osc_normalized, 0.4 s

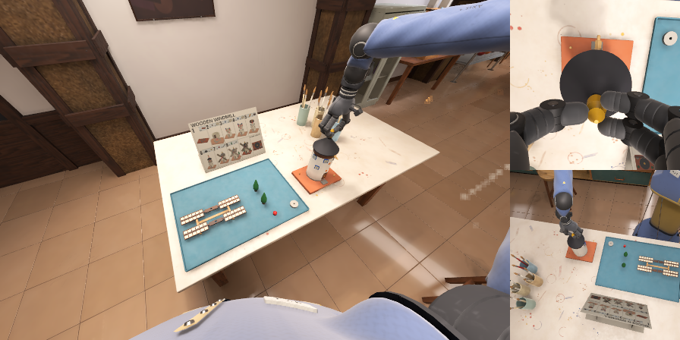R 785 -399 307, 1 0 -100, -40 92 0, 10, tips 0 -18 159, 15 15 161, -15 14 160. Base. Head -3 47. Camera 136 -11 778, 68 -3 -74, -5 -100 0

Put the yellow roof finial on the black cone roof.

[-0.003, -0.001, -0.054, 0.000, 0.000, 0.000, 1.00, 0.000, 0.000, 0.000, 0.000, 0.000, 0.000, 0.000, 0.000, 0.000, 0.000, 0.000, 0.000, 0.000, 0.000]
